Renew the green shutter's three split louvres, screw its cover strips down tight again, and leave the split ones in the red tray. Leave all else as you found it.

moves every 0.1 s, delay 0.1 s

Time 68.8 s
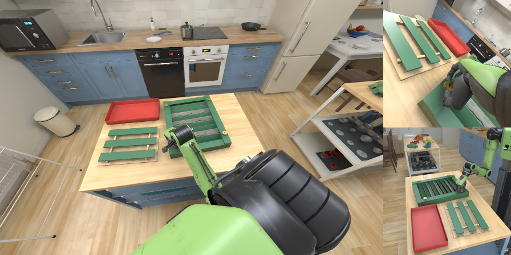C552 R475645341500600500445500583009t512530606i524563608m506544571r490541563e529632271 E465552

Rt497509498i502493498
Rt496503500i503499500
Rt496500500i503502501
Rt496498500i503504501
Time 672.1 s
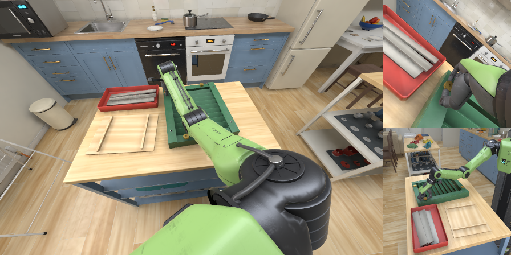C552 R462618415500600500471500596014t519528606i517568607m506544571r490541565e505589330 E465552

Rt488501500i511498500
R501500500t486503500i512495500
Rt491504500i508494500
Rt497505500i502494500
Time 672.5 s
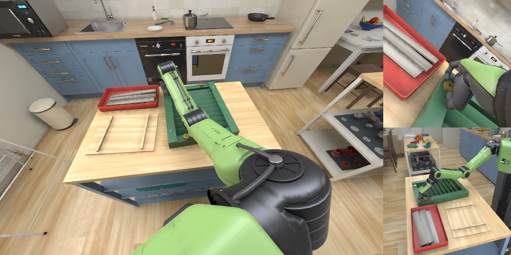C552 R462618415500600500471500596010t505530606i530565608m506544571r490541565e505589330 E465552

Rt503507499i498493498
Rt505507499i496493498
Rt505505499i496496498
Rt505503499
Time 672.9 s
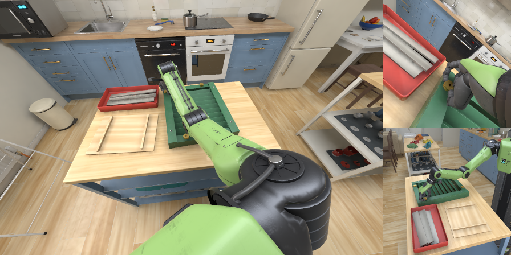C552 R462618415500600500471500596003t506534606i529560607m506544571r490541565e505589330 E465552

R499500500t506503498i496497498
Rt506503498i495498498
Rt507502498i494498498
Rt508502498i494497498
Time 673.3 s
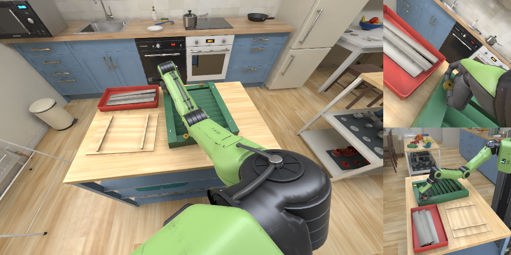C552 R462618414500600500471500596006t510533607i524564608m506544571r490541565e505589330 E465552

Rt508502498i494496498
Rt508503497
hold
Rt503498499i499500500
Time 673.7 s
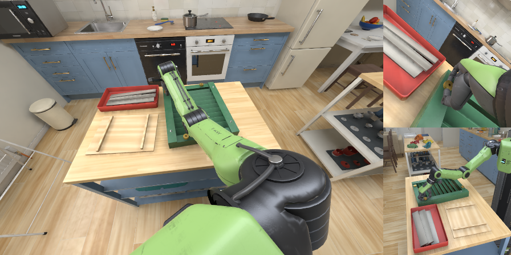C552 R462618415500600500471500596009t518531606i518565608m506544571r490541565e505589330 E465552

Rt502497499i499504499
Rt501497500
Rt496498500i503503500
Rt490500500i509499500
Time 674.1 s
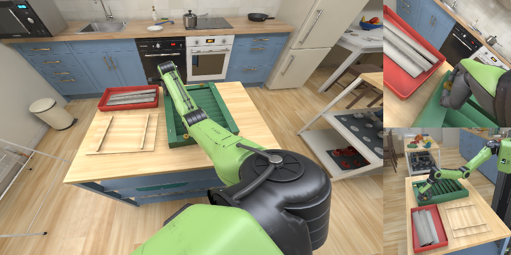C552 R462618415500600500471500596014t518527606i518569607m506544571r490541565e505589330 E465552

Rt486502500i512496500
Rt488503500i511495500
Rt495505500i505495500
Rt501506499i499494499
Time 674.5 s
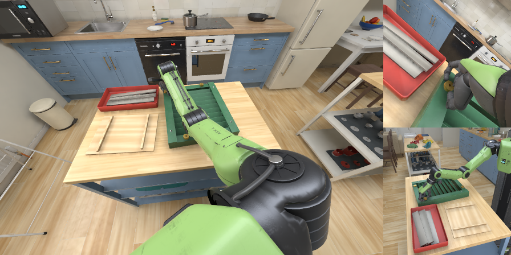C552 R462618415500600500471500596009t504530606i531564608m506544571r490541565e505589330 E465552

Rt505508498i496492498
Rt505505499i496494498
Rt505504499i497497499
Rt505503499i496497499
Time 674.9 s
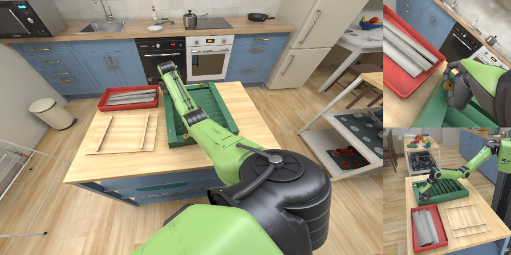C552 R462618415500600500471500596004t507533606i528560607m506544571r490541565e505589330 E465552

Rt506503498i495498498
Rt507502498i494498498
Rt508502498i494497498
Rt508502498i494496498
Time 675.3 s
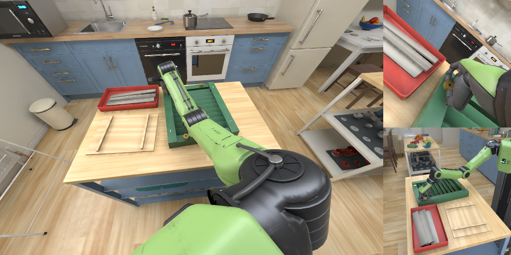C552 R462618414500600500471500596007t511533607i523564608m506544571r490541565e505589330 E465552

Rt508503497
hold
Rt503498499i499500500
Rt502497499i499503500
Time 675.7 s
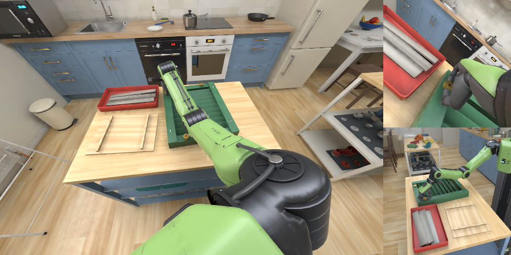C552 R462618415500600500471500596010t518530606i518565608m506544571r490541565e505589330 E465552

Rt502497499i499504499
Rt499498499i501503499
Rt493499500i507501500
Rt487501500i511498500
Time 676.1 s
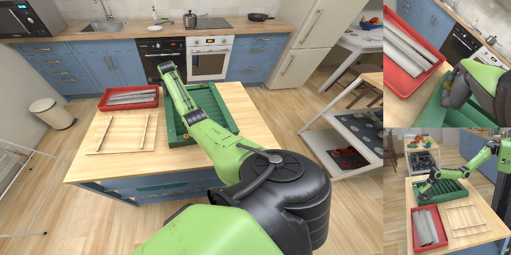C552 R462618414500600500471500596015t517527605i519569608m506544571r490541565e505589330 E465552

Rt486503500i512495500
Rt492504500i507494500
Rt498506500i501494499
Rt504507499i497493498
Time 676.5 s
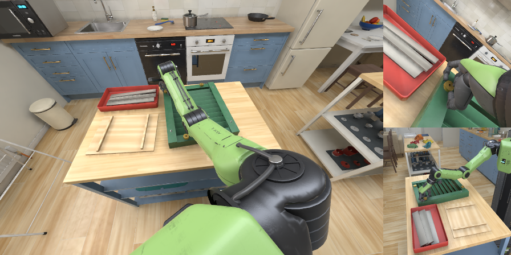C552 R462618415500600500471500596007t504531606i531563608m506544571r490541565e505589330 E465552

Rt505507499i496493498
Rt505505499i497496499
Rt505503499i496497499
Rt506503499i496498499
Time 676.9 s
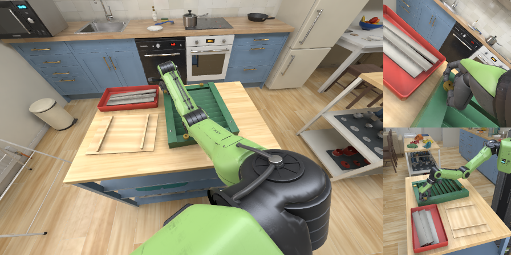C552 R462618415500600500471500596004t507533606i528560607m506544571r490541565e505589330 E465552

Rt507503498i495498498
Rt508502498i495498498
Rt508502498i494497498
Rt508502497i494496498
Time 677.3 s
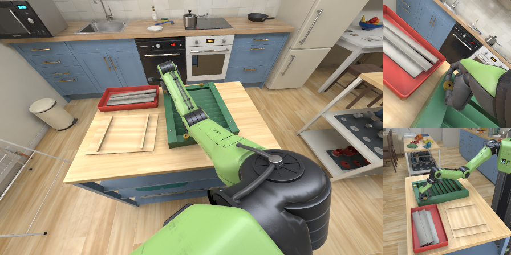C552 R462617415500600500471500596007t513532607i522565608m506544571r490541565e505589330 E465552

Rt507503497
hold
Rt502498499i499501500
Rt502497499i500504500
